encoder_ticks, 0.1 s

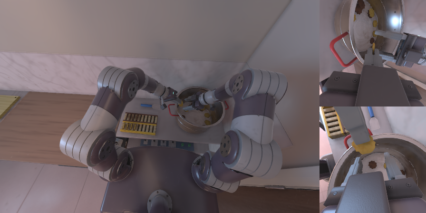R joints 12 10 44 96 64 43 -149, 447 -132 1002, 23 58 -79, 97 -16 16, 57. L joints -17 7 53 82 74 43 -54, 439 -78 1035, 10 -72 -69, -23 -69 69, 4. Torso joints 752. Base. Camera 13 5 1615, 55 5 -84, 9 -100 0
2184,2162,2554,3137,2774,2535,351,57,1860,2132,2650,2976,2895,2542,1431,4,752,0,0,2048

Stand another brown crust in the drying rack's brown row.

2149,2199,2536,3129,2720,2467,424,57,1891,2094,2606,3068,2736,2496,1547,0,752,0,0,2048
